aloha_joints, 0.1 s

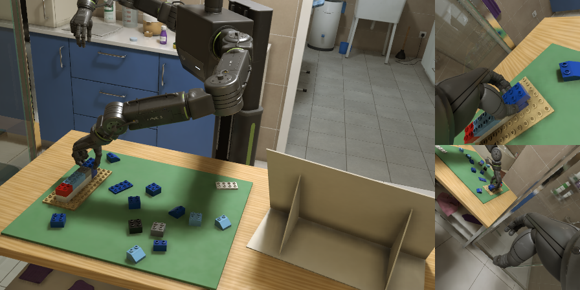R joints 108 77 -90 120 107 -66 -9, 437 -243 267, 0 0 -100, 61 79 0, 53, tips 13 6 104, 20 72 106, 6 72 105, -8 34 55, -18 33 50. L joints 81 56 -98 85 103 -39 -27, 576 253 53, 1 -1 -100, -68 73 -1, 26, tips 13 -19 104, 19 -57 105, 6 -57 105, -8 -36 47, -18 -35 43. Torso joints 705. Base. Camera 863 1365 742, -48 -74 -47, -86 50 9
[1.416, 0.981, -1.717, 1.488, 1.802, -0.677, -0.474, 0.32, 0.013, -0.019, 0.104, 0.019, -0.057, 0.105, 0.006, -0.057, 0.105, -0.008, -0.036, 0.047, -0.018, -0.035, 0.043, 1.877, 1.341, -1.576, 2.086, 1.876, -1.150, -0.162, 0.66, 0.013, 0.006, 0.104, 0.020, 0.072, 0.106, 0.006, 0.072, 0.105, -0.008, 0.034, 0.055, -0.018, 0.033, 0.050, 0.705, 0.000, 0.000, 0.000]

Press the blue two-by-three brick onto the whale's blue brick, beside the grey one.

[1.398, 0.969, -1.721, 1.470, 1.808, -0.664, -0.488, 0.13, 0.015, -0.045, 0.095, 0.018, -0.043, 0.101, 0.005, -0.044, 0.100, -0.008, -0.035, 0.048, -0.018, -0.035, 0.043, 1.876, 1.335, -1.577, 2.080, 1.876, -1.150, -0.163, 0.66, 0.013, 0.006, 0.104, 0.020, 0.072, 0.106, 0.006, 0.072, 0.105, -0.008, 0.034, 0.055, -0.017, 0.033, 0.050, 0.705, 0.000, 0.000, 0.000]
